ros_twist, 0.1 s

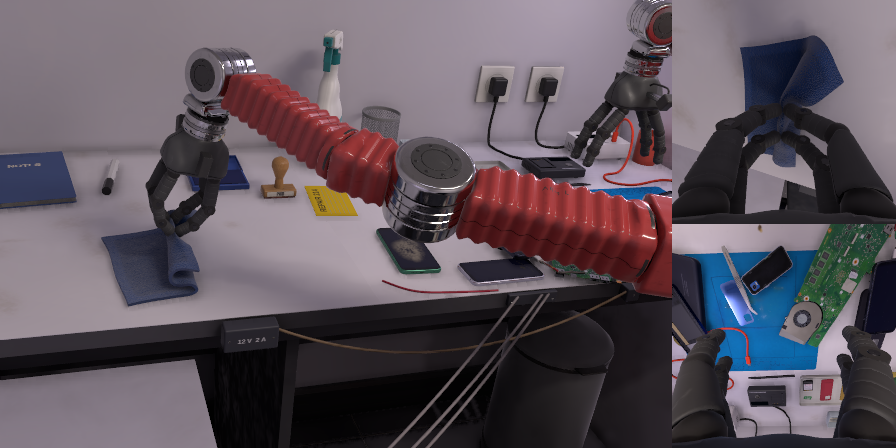R 532 47 906, 0 0 -100, 0 100 0, 126, tips 18 -74 147, 18 74 147, -18 74 147, -18 -74 147. L 510 827 831, 9 24 -97, 12 -96 -23, 0, tips 18 6 146, 18 -10 147, -18 -11 146, -18 4 146. Camera -517 962 1358, 84 -32 -45, -31 -95 10

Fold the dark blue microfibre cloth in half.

right_twist: {linear: {x: 0.000, y: 0.000, z: 0.000}, angular: {x: 0.00, y: 0.00, z: 0.00}}
right_gripper: {position: 0.126}
right_thumb: {thumb_x: 0.000, thumb_y: 0.000, thumb_z: 0.000}
right_index: {index_x: 0.000, index_y: 0.000, index_z: 0.000}
right_middle: {middle_x: 0.000, middle_y: 0.000, middle_z: 0.000}
right_ring: {ring_x: 0.000, ring_y: 0.000, ring_z: 0.000}
left_twist: {linear: {x: -0.005, y: 0.092, z: -0.047}, angular: {x: 0.24, y: -0.10, z: -0.09}}
left_gripper: {position: 0.000}
left_thumb: {thumb_x: 0.000, thumb_y: 0.000, thumb_z: 0.000}
left_index: {index_x: 0.000, index_y: 0.000, index_z: 0.000}
left_middle: {middle_x: 0.000, middle_y: 0.000, middle_z: 0.000}
left_ring: {ring_x: 0.000, ring_y: 0.000, ring_z: 0.000}
